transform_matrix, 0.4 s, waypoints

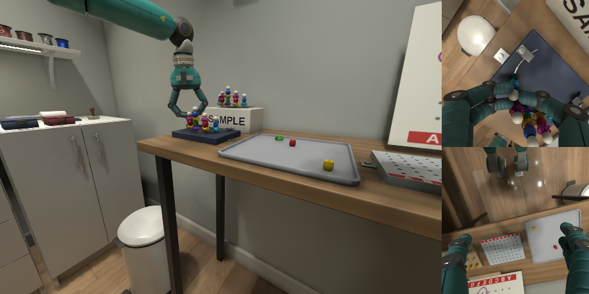R 370 41 1045, 0 0 -100, 0 100 0, 126, tips 0 -75 146, 12 74 147, -12 74 147. L 460 516 860, 6 -1 -100, 75 -65 5, 5, tips 0 12 129, 12 -10 131, -12 -10 131. Base. Camera 156 66 918, 67 68 -28, 71 -70 0
right matrix: -1.000 0.002 0.000 0.370 0.002 1.000 0.001 0.041 0.000 0.001 -1.000 1.045; gripper: 0.126; thumb: 0.000 -0.075 0.146; index: 0.012 0.074 0.147; middle: -0.012 0.074 0.147
left matrix: 0.654 0.754 0.062 0.460 0.756 -0.655 -0.006 0.516 0.036 0.051 -0.998 0.860; gripper: 0.005; thumb: 0.000 0.012 0.129; index: 0.012 -0.010 0.131; middle: -0.012 -0.010 0.131
base: 0.000 0.000 0.000

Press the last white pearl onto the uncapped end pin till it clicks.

left matrix: 0.654 0.754 0.060 0.460 0.755 -0.655 -0.006 0.516 0.034 0.049 -0.998 0.860; gripper: 0.014; thumb: 0.000 0.017 0.129; index: 0.012 -0.015 0.131; middle: -0.012 -0.014 0.131
